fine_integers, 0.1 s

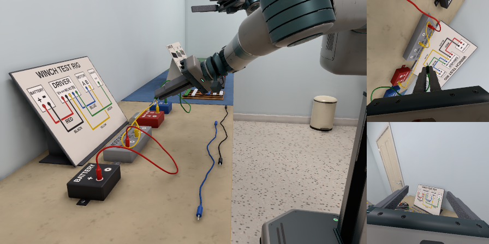R 591 -116 1267, 74 66 -7, 63 -73 -25, 128. L 668 261 975, 88 -9 -47, 41 65 64, 10. Camera 410 1128 1187, 20 -93 -32, -98 -21 0
59090,-11628,126698,-18688,-4486,-15758,12800,66840,26089,97518,9149,18782,4328,991

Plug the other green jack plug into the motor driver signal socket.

59132,-11666,126687,-18681,-4482,-15774,12800,70361,24124,97354,5396,19386,367,0
